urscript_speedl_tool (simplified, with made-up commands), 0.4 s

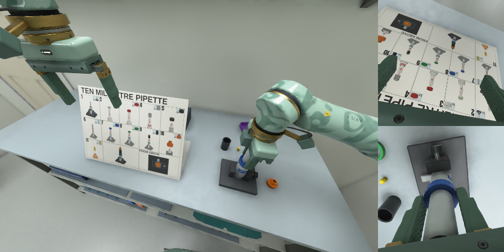R 186 356 211, 0 100 0, -20 0 -98, 41. L -228 165 252, 0 100 0, -99 0 11, 110. Base. Camera 485, 0 70 71, 100 0 0

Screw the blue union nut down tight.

right: speedl(in_tool([0.000, 0.000, 0.002, 0.00, 0.00, 0.01]), a=5)
right: rq_move(121)
left: speedl(in_tool([0.000, 0.000, 0.000, 0.00, 0.00, 0.00]), a=5)
left: rq_move(0)
set_base([0.000, 0.000, 0.000])
